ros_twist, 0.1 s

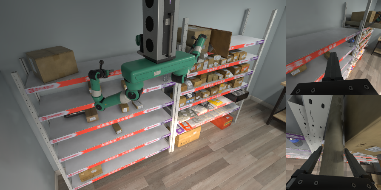R 352 -715 1657, 64 -26 -72, -12 -96 24, 74. L 354 204 1663, 60 -75 -26, -76 -64 8, 0. Base. Camera -803 627 2165, 73 -45 -52, -54 -84 -3

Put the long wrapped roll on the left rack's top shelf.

right_twist: {linear: {x: -0.005, y: -0.001, z: -0.002}, angular: {x: 0.00, y: -0.04, z: 0.00}}
right_gripper: {position: 0.064}
left_twist: {linear: {x: 0.000, y: 0.000, z: 0.000}, angular: {x: 0.00, y: 0.00, z: 0.00}}
left_gripper: {position: 0.000}
cmd_vel: {linear: {x: -0.083, y: 0.006}, angular: {z: 0.00}}
